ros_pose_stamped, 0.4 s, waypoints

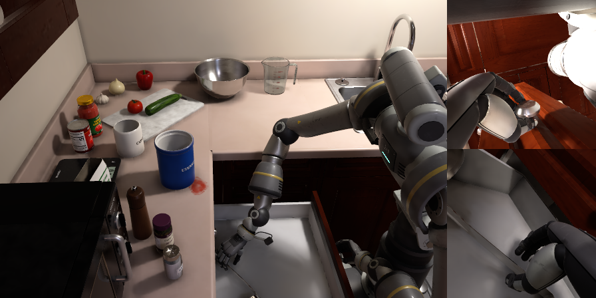R 590 -62 36, 14 9 -99, 84 52 17, 28, tips 12 19 104, 18 59 106, 4 60 106, -11 60 102, -24 61 92. L 210 -81 42, 70 -39 -60, 49 87 1, 11, tips 13 -27 103, 17 -58 105, 3 -45 105, -10 -44 100, -23 -48 92. Camera 644 739 1119, -3 -81 -59, -100 4 0
right_pose: {position: {x: 0.5900, y: -0.0620, z: 0.0358}, orientation: {x: 0.484, y: 0.871, z: 0.074, w: 0.040}}
right_gripper: {position: 0.0282}
right_thumb: {thumb_x: 0.0120, thumb_y: 0.0187, thumb_z: 0.1045}
right_index: {index_x: 0.0176, index_y: 0.0593, index_z: 0.1056}
right_middle: {middle_x: 0.0035, middle_y: 0.0595, middle_z: 0.1057}
right_ring: {ring_x: -0.0105, ring_y: 0.0601, ring_z: 0.1025}
right_little: {little_x: -0.0236, little_y: 0.0614, little_z: 0.0920}
left_pose: {position: {x: 0.2104, y: -0.0811, z: 0.0425}, orientation: {x: 0.227, y: 0.865, z: -0.110, w: 0.433}}
left_gripper: {position: 0.0113}
left_thumb: {thumb_x: 0.0134, thumb_y: -0.0271, thumb_z: 0.1032}
left_index: {index_x: 0.0169, index_y: -0.0576, index_z: 0.1055}
left_middle: {middle_x: 0.0030, middle_y: -0.0445, middle_z: 0.1051}
left_ring: {ring_x: -0.0099, ring_y: -0.0436, ring_z: 0.0999}
left_little: {little_x: -0.0228, little_y: -0.0477, little_z: 0.0919}

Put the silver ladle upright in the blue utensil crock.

right_pose: {position: {x: 0.5935, y: -0.0631, z: 0.0219}, orientation: {x: 0.484, y: 0.871, z: 0.074, w: 0.042}}
right_gripper: {position: 0.0162}
right_thumb: {thumb_x: 0.0122, thumb_y: 0.0237, thumb_z: 0.1044}
right_index: {index_x: 0.0176, index_y: 0.0511, index_z: 0.1051}
right_middle: {middle_x: 0.0036, middle_y: 0.0522, middle_z: 0.1052}
right_ring: {ring_x: -0.0105, ring_y: 0.0527, ring_z: 0.1025}
right_little: {little_x: -0.0226, little_y: 0.0562, little_z: 0.0920}
left_pose: {position: {x: 0.2102, y: -0.0821, z: 0.0418}, orientation: {x: 0.229, y: 0.866, z: -0.113, w: 0.430}}
left_gripper: {position: 0.0005}
left_thumb: {thumb_x: 0.0173, thumb_y: -0.0575, thumb_z: 0.0882}
left_index: {index_x: 0.0168, index_y: -0.0371, index_z: 0.0982}
left_middle: {middle_x: 0.0039, middle_y: -0.0379, middle_z: 0.1013}
left_ring: {ring_x: -0.0099, ring_y: -0.0435, ring_z: 0.1009}
left_little: {little_x: -0.0228, little_y: -0.0476, little_z: 0.0919}
